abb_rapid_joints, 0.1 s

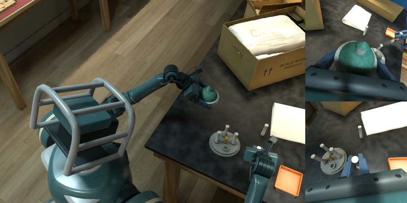R joints 45 42 -28 93 -118 64 -7, 623 -235 110, 66 43 -62, 54 -84 0, 15. L joints 55 16 -29 85 -127 73 -11, 639 57 158, 55 -58 -59, -72 -69 1, 98. Torso joints 259. Base. Camera -120 -484 1141, 42 52 -75, 77 -64 0
T_ROB_R: MoveAbsJ [45.1,41.8,-28.3,93.4,-117.6,64.0,-7.0], vmax, fine, tool0;
T_ROB_R: g_MoveTo 14.9;
T_ROB_L: MoveAbsJ [55.3,16.2,-29.5,85.0,-126.9,73.4,-10.7], vmax, fine, tool0;
T_ROB_L: g_MoveTo 97.6;
Set_torso [259.0];
Set_base [0.0,0.0,0.0];

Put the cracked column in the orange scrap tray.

T_ROB_R: MoveAbsJ [45.3,43.9,-26.2,89.2,-118.5,62.9,-6.6], vmax, fine, tool0;
T_ROB_R: g_MoveTo 7.7;
T_ROB_L: MoveAbsJ [55.3,16.2,-29.5,85.1,-126.9,73.4,-10.6], vmax, fine, tool0;
T_ROB_L: g_MoveTo 87.8;
Set_base [0.0,-0.1,0.0];
